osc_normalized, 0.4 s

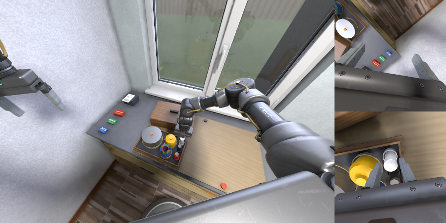R 498 -207 91, 0 0 -100, -55 -84 0, 40. L 469 330 521, 0 0 -100, 0 100 0, 110. Base. Camera 129 -17 777, 68 -15 -72, -22 -98 0

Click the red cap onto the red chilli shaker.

[-0.067, -0.035, 0.245, 0.000, 0.000, 0.000, 0.19, 0.000, 0.000, 0.000, 0.000, 0.000, 0.000, -1.00, 0.000, 0.000, 0.000]
